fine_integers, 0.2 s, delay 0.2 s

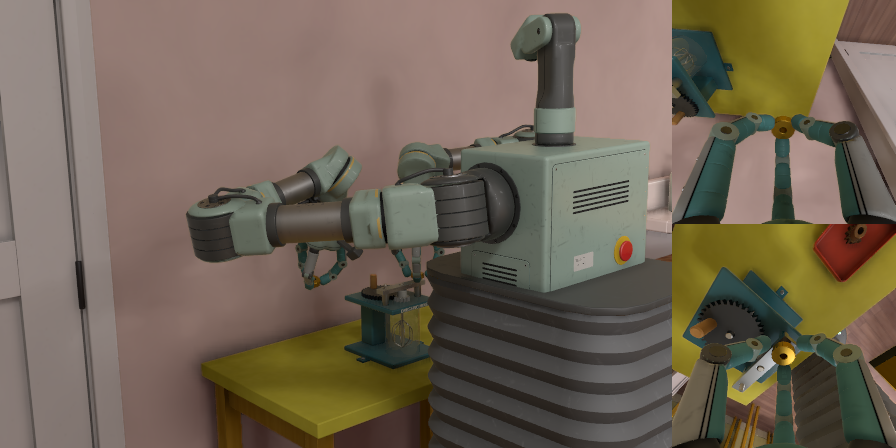R 474 -130 180, 0 0 -100, -98 -21 0, 35, tips 0 -25 146, 22 13 147, -23 13 147. L 456 169 228, 39 -5 -92, -50 83 -25, 22, tips 0 18 146, 16 -11 146, -15 -11 146. Base. Camera -829 1146 661, 76 -62 -20, -63 -77 -3
47418,-13012,18048,-24462,19699,-19,3513,0,-2533,14623,2196,1256,14676,-2252,1315,14693,45598,16936,22822,-7898,26484,-2273,2174,0,1811,14597,1631,-1113,14581,-1509,-1114,14616,0,0,0

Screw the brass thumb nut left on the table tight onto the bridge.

47439,-13036,18084,-30962,5368,0,3517,0,-2542,14622,2153,1264,14669,-2236,1315,14697,45609,16950,22853,-7899,26484,-2273,691,0,1148,14312,457,-668,14020,-409,-514,14116,5,-1,1
